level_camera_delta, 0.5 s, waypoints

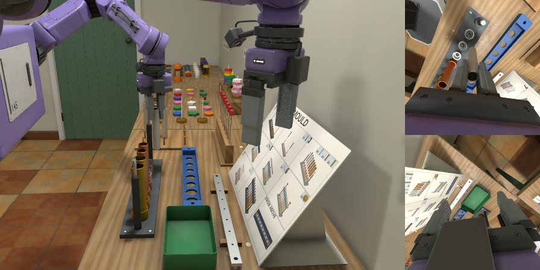R 109 169 486, 0 100 0, -64 0 -77, 94. L -135 295 942, 0 100 1, 90 -1 44, 21. Base. Camera 498, 1 35 94, 100 -2 0

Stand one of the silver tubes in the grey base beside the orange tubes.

R500500500 L477539432499500500489 B500500500
